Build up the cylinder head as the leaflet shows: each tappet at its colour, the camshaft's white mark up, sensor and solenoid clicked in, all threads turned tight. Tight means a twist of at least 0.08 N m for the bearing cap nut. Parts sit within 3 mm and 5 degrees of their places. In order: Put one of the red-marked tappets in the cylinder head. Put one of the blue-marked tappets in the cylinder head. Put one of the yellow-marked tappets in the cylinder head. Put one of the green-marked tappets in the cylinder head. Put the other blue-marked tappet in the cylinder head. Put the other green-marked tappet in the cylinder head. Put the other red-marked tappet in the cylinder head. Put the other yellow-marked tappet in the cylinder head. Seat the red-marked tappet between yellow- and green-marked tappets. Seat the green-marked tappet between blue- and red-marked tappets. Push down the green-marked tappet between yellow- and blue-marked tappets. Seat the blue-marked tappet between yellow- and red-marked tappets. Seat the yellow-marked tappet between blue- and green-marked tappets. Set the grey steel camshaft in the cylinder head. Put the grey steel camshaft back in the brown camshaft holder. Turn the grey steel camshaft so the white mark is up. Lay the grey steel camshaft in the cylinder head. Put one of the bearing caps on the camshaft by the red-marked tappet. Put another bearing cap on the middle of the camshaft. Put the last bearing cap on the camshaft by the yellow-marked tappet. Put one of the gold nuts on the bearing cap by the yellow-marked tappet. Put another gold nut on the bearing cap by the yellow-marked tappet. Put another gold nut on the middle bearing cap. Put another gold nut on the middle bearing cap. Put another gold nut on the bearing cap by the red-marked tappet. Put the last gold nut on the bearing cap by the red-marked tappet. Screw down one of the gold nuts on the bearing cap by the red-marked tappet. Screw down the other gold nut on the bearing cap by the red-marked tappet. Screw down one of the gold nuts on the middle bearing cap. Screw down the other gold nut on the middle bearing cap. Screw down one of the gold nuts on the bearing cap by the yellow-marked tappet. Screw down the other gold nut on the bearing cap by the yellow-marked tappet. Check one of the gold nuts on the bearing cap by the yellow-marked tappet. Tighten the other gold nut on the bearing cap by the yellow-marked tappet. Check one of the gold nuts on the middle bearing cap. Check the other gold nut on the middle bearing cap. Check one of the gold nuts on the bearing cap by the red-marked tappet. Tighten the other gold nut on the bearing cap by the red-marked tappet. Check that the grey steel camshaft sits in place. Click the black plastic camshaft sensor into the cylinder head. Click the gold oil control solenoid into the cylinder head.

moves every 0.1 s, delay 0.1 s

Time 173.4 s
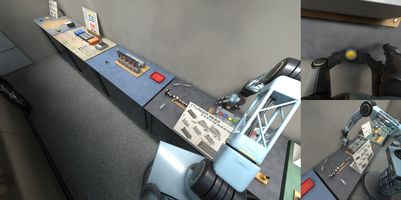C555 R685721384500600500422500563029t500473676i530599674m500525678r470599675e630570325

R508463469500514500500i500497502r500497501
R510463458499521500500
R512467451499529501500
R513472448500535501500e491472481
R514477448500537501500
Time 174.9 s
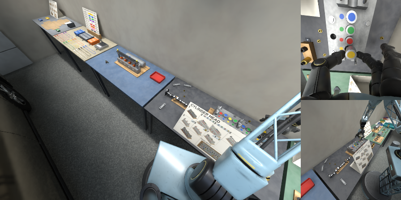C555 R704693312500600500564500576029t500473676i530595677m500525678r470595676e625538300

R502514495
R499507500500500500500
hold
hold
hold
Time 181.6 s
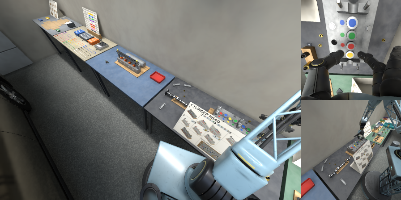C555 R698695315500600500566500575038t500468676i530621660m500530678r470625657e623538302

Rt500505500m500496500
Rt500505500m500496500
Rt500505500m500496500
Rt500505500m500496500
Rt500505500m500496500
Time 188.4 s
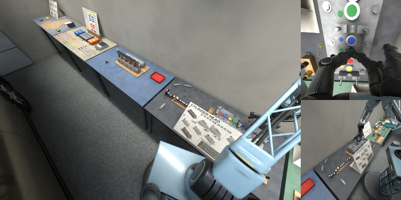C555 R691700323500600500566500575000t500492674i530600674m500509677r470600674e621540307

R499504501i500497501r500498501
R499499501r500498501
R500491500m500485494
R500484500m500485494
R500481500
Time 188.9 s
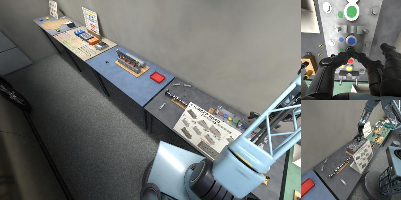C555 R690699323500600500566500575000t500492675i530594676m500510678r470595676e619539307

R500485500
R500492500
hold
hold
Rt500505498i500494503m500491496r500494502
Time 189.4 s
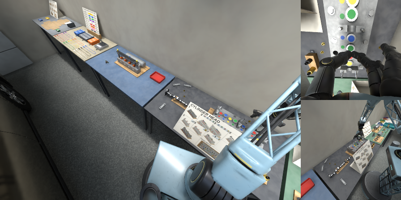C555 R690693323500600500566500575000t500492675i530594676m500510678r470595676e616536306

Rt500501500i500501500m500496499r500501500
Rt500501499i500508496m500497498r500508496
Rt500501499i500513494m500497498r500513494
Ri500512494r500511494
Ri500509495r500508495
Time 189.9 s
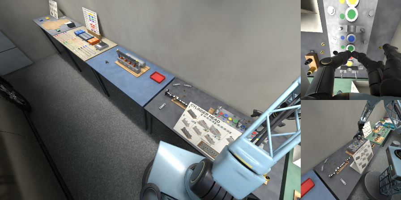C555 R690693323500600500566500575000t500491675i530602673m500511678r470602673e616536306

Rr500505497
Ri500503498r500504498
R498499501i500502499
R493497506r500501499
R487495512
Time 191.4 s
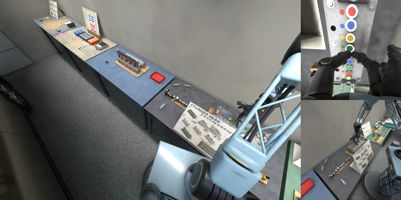C555 R671693340500600500566500575000t500490675i530610668m500511678r470610668e603533313

hold
R500500500
hold
hold
hold
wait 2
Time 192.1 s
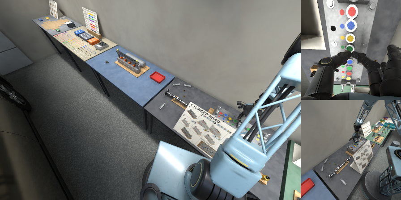C555 R671693340500600500566500575000t500490675i530610668m500510678r470610668e603533313

Rm500496499
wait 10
Rm500497499
hold
hold
hold
hold
hold
hold
hold
hold
R499501499
hold
R500500500
hold
hold
hold
hold
hold
hold
R498500500500500497500t500499500i500502499m500500499r500502499
R496501501499500493500t500488501i500507495m500511500r500507495
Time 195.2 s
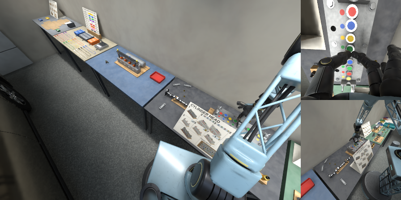C555 R671693340500600500566500575000t500490675i530610668m500510678r470610668e603533313

R494501501499500491500t500476501i500512491m500522501r500511492
R495501501499500492500t500474501i500512490m500524501r500511491
R498500500499500495500t500481500r500508493
Rr500505496
hold
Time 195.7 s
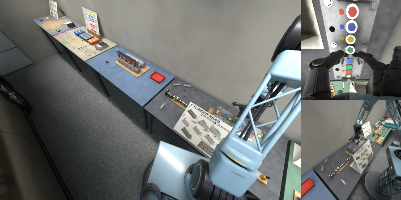C555 R669693340512599499566493575045t500466676i530623658m500534679r470622658e596532316

hold
Rt500501500m500499500
Rt500501500
R500501500
R498507500500500496500
R497513501499500492500
R498515501499500494500
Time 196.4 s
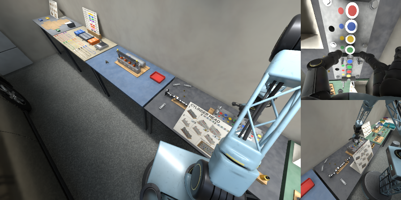C555 R669695340514599498566492575050t500462676i530624657m500535679r470625656e595532317

R501513500
R503511499500500499500
R502508499
R500504501
R500501500
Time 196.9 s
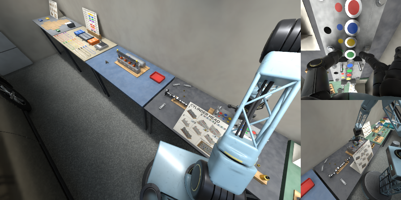C555 R669701340520598497565489575050t500462676i530624657m500535679r470625657e595536322

hold
Rt500502500m500497499
Rt500505500m500494499
Rt500508500m500491500
Rt500511500m500489500
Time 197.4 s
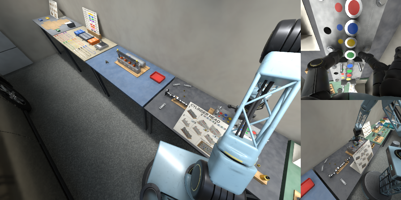C555 R669701340520598497565489575043t500465676i530624657m500531678r470625657e595537322

Rt500505500m500498500
Rt500503499i500498502m500496498r500498502
Rt500506498i500495505m500489496r500493506
Rt500510496i500493506m500483494r500493506
Rt500510497i500492506r500492506
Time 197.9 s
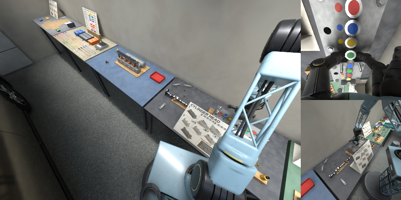C555 R669702340520598497565489575031t500471676i530622659m500525677r470621660e595537322

Rt500511497i500492506m500484495r500492506
Rt500507498i500492506m500490497r500492506
Rt500504499i500492505m500494499r500492505
Ri500492505r500492505
Ri500492505r500492505
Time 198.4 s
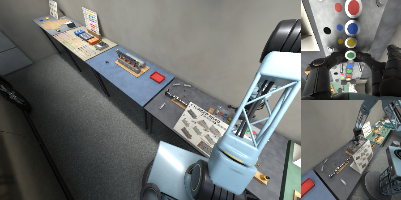C555 R669702340520598497565489575031t500471675i530609669m500525678r470609669e595537322

R501499500500500503500i500492505r500492505
R502499500501500506500
R503499499501500507500e513500493
R503499499501500506500t500505499m500492498r500499500
R501499501501500506500t500504499m500493498r500499500
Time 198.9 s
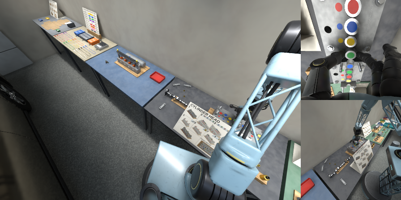C555 R670701340512599498566493575031t500471675i530600674m500525678r470600674e599537320

R502499500501500507500r500499500
R503499499501500507500r500498501
R502499499501500507500t500505499m500492498
Rm500493498
hold
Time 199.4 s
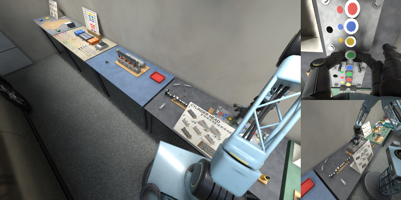C555 R671701340501600500566500575031t500471675i530600674m500525678r470598675e606537316

hold
Rt500506498m500490497r500499500
Rt500508498i500499500m500489497r500498500
Rt500509498m500487496
Rt500510497i500498501m500485495r500499501
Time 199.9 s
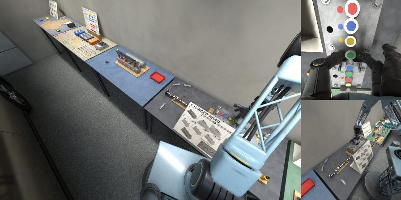C555 R670701340500600500566500575030t500472676i530599675m500525678r470595676e607537316

Rt500511497i500497501m500483495
hold
Ri500497501m500483494
Rt500512497r500499500
R499501500
R499503500
R499503500
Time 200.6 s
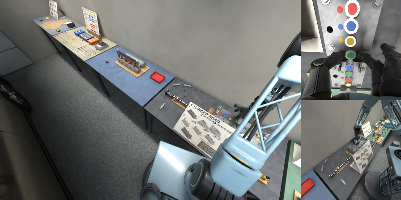C555 R670701340500600500566500575029t500472676i530595676m500524678r470594676e607538316

R500503500
R500502500
R500501500
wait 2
Rt500506498m500491497
Rt500501500m500499500
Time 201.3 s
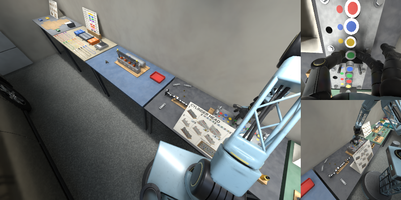C555 R670703340500600500566500575029t500472676i530595676m500524678r470594676e607538316

Rt500499500m500501500
Rt500499500
R500501500t500499500
Rt500499500m500500499
Rt500495500i500502499m500505500r500502499
Rt500491500i500515492m500509500r500515492
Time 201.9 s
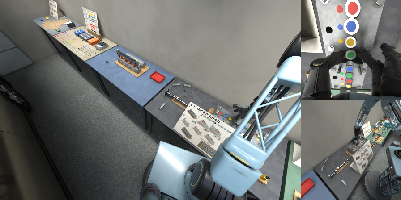C555 R670703340500600500566500575033t500471676i530595676m500527678r470594676e608538316

Rt500490500i500520489m500507500r500517491
Rt500491500i500520488m500503500r500516490
Ri500515489r500515489
Rt500496500i500509492r500513490
Rt500499500i500506495m500499500r500510492
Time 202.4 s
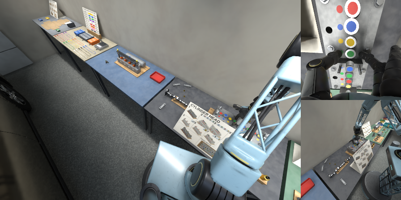C555 R670703340500600500566500575050t500461676i530619662m500534678r470614665e608538316

Rt500505499i500504497m500493498r500503498
Rt500510499i500500499m500487497r500495504
R500500500t500513498i500494505m500483496r500492506
Rt500501501i500503497m500506502r500503498
R500497500m500512503
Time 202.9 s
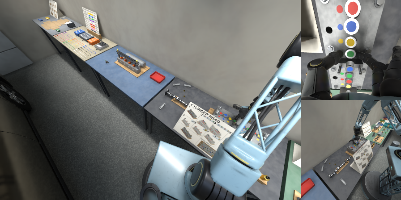C555 R670703340500600500566500575033t500467675i530620661m500523676r470618662e608538316

R499493499t500495501m500514502
R498487501i500505496m500505500
R496482504r500501499
R489482510t500498500
R479486517
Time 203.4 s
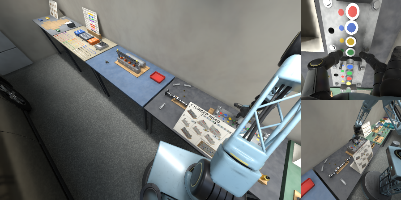C555 R669698341500600500566500575048t500464676i530623658m500535678r470623658e604535315

R471492523r500502498
R468496527
R474499521
R487500510
hold
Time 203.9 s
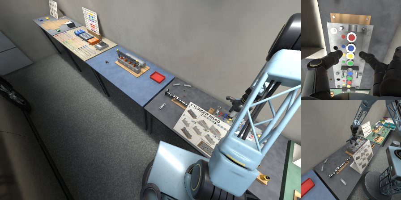C555 R656693352501600500566500575049t500463676i530625657m500535678r470623659e593532317

hold
hold
hold
hold
hold
R501504501500500497500
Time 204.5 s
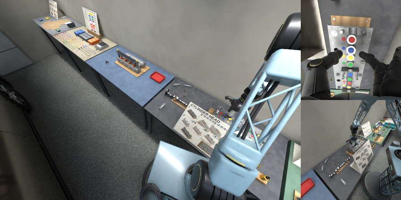C555 R655693352500600500566500575049t500463676i530625657m500535678r470623659e593532318

R501508502499500493500
R499511502498500491500
R497511502498500491500
R498510501499500493500
R499509499500500495500
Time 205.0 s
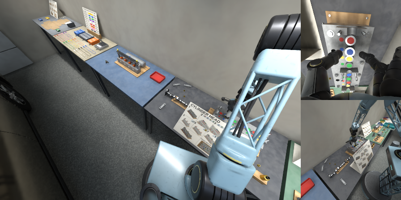C555 R655698353511599498566494575049t500463676i530625657m500535678r470623659e587535323

R500508499500500497500
R500506500
R500503501
hold
R500500500t500502500m500499500r500502498
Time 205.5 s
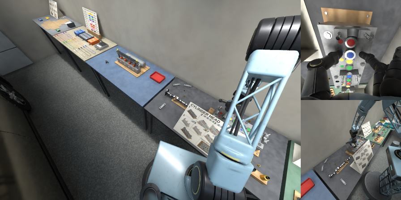C555 R655701353516599498566491575049t500463676i530625657m500535678r470623659e585537326

Rt500505500m500495500
Rt500508500m500492500
Rt500510500m500490500
hold
Rt500503499i500498502m500495499r500502498
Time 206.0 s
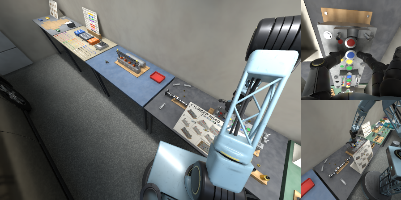C555 R655701353516599498566491575033t500471676i530625657m500527678r470622660e585537326

Rt500508498i500495504m500489497r500499501
Rt500504499i500494506m500494498r500497503
Rt500504499i500494505m500496499
Rt500503500i500493505m500497500r500498502
hold
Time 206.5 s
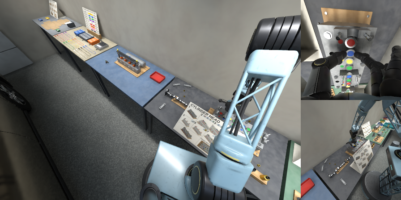C555 R655701353516599498566491575020t500476675i530618662m500519676r470619662e585537326

Ri500496503
Rt500504499i500498501m500496499
Rm500495499
Rt500504499i500499501r500501499
hold
R501500500500500502500t500505499i500499501m500495498r500501499
R502500500500500504500t500505499i500496502m500494498r500501499
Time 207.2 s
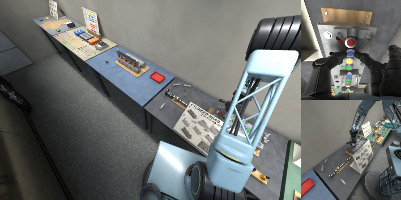C555 R655701353516599498566491575018t500477675i530613666m500519677r470615665e585537326

R503500499501500506500t500505498i500495503m500493497r500499500
R502500499501500506500t500504499i500493504m500493498r500498501
R502500499501500506500t500501500i500492505m500496499r500498501
R502499499501500505500t500499500i500492504m500498499
R501499499501500505500t500499501i500497501m500501500r500505496
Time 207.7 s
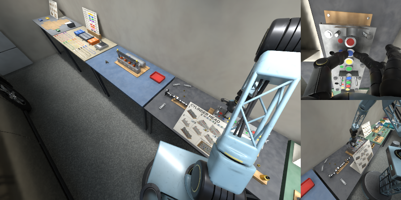C555 R656701353507600498566497575013t500481674i530605671m500517677r470607671e592537323

R501499499501500505500t500498501i500503498r500509494
R501500499501501504500t500497502i500521487m500504502r500520485
Ri500521486
Ri500516488r500510491
Rm500501500r500505496
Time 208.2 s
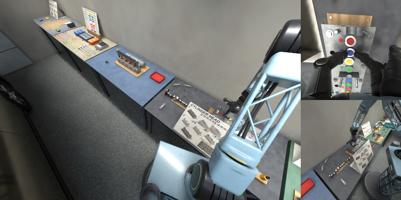C555 R656701353500600500567500575018t500478676i530617663m500520678r470619662e598537320

Rt500499500r500505496
Rr500503497
Rt500499500i500501499r500503497
hold
Rt500499500
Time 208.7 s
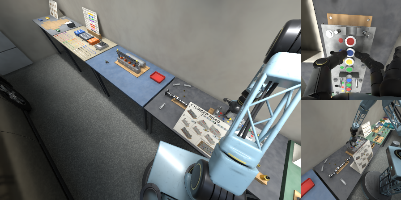C555 R656701353500600500567500574020t500477676i530624657m500521678r470624657e598537320

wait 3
R500502500
R500503500
R500504500t500501500
R500505500
R500505500
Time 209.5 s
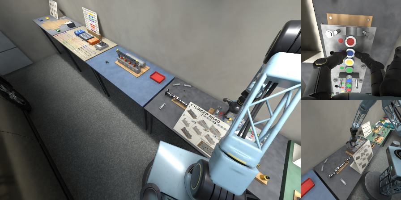C555 R656701353500600500567500574020t500477676i530625657m500521678r470625657e598537321

hold
R501505500
Rm500499500
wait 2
R500502500
R500498500
R500494500
R501490499t500502500
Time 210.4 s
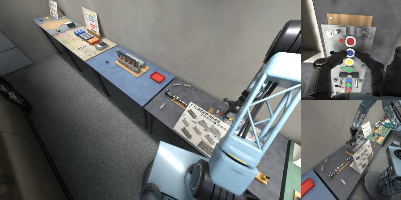C555 R656701353500600500567500574020t500477676i530625657m500521678r470625657e598537320

R505489495t500505500m500501500
R509490492t500505500
R513492489t500505500
R514492488t500505500
R512495489t500505500
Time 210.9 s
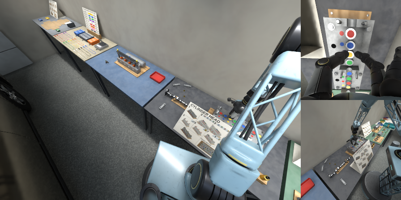C555 R661696349500600500567500575015t500483676i530625657m500521678r470625657e598534317

R508497493t500505500
R504499497t500505500
R501500499t500505500
Rt500503498i500498502m500493498r500498502
Rt500501500i500501500m500499500r500501500
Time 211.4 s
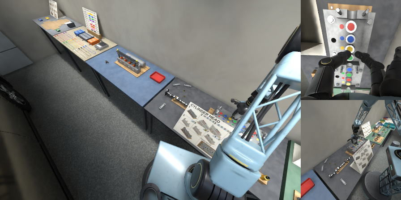C555 R663694346500600500567500575008t500490676i530625657m500521678r470625657e600533315

Rt500501500m500496500
Rm500497501
Ri500499500
R500501500m500495500
R500507500m500495500
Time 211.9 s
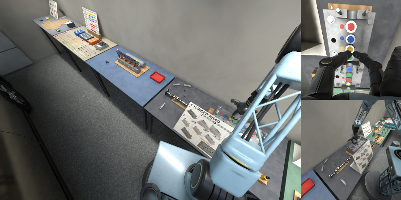C555 R663695346500600500567500574001t500491675i530622659m500516678r470624657e600533315

R500513500m500495500
R500513500m500495500
R500510500m500494499
R500507500t500504499i500505496m500493497r500499500
R500505500t500504499i500502498m500495498r500497503e500504504
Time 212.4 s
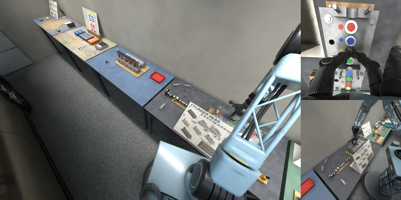C555 R663700347500600500567500574000t500490676i530619662m500510678r470624658e603536317

R500505500t500506498i500500499m500493497r500496503
R500505500t500509496i500497502m500487494r500496503
Rt500512495i500496503m500482492r500494505
R500505500t500511495i500496503r500492506
R500505500i500497502r500492506
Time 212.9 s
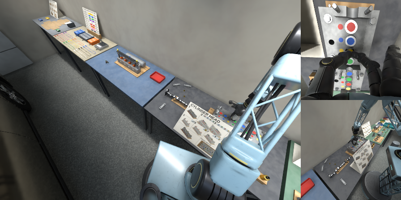C555 R664700347500600500567500574000t500492675i530612668m500510678r470616664e603537318

Rr500493505
Ri500499500r500493504
R500502500r500495503
R500498500r500496502
R500491500r500495503
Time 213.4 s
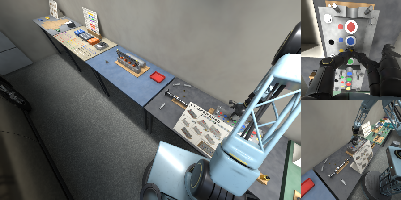C555 R663700346500600500567500574000t500492675i530603674m500510678r470605671e602536317

R500483500
R499481500r500496502
R499484500i500506496
R501490500
Rr500498501
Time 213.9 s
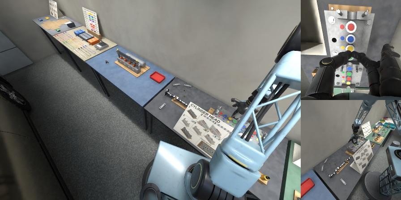C555 R663692347500600500567500575000t500492675i530602674m500510678r470600674e599532314

Rr500497501
Rt500505498i500501499m500491496r500493503
Rt500501500i500504497m500497499r500497501
Rt500501499i500509494r500504498
Rt500501499i500513491m500497498r500510495
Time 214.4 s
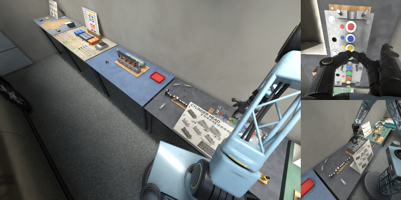C555 R664692347500600500567500574000t500491676i530600675m500511678r470595676e599532314

Ri500513491r500511494
Ri500511492r500509495
Rm500497499r500506496
Ri500508494
R499498500t500501499r500502498
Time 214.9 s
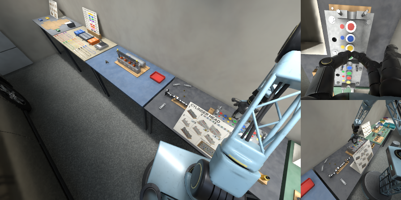C555 R664692347500600500567500574000t500491675i530610669m500511678r470608669e599532314

R498492501r500502499
R494485503
R484481510t500493501i500505496m500504500r500504497
R472483518t500479501i500505496m500518501r500510493
R460491525t500473501i500511491m500526501r500512491
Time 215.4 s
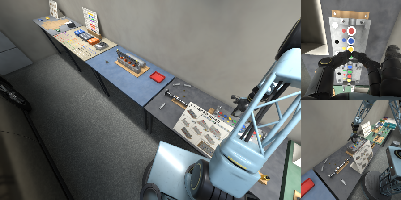C555 R659686350500600500567500574002t500487675i530612667m500513678r470612667e594529313

R452499530t500476500i500512490m500522500r500510492
R448505533r500506495e468501514
R447508534i500508493m500504499e468504516
R446510533i500505496m500501500e470505516
R446511533t500499500i500504496e471506515
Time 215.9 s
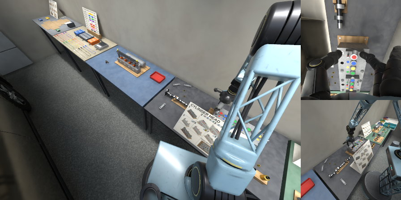C555 R632686366500600500567500574053t500461676i530622659m500537678r470625657e578527317

R447511533t500501500m500499500e471508515
R447510533t500501500i500501499m500499500e470509514
R446509533e470509514
R446510533e470511514
R447510533e470512514
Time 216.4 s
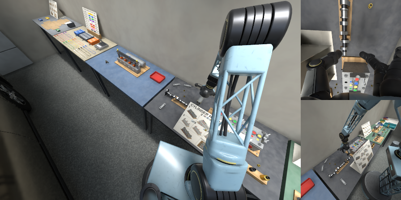C555 R603692384500600499567500574052t500461676i530625657m500537678r470625657e561532326

R449511532e470514513
R454512529e474515513
R461515524e479516513
R471518519501499501500e486515513
R480520513
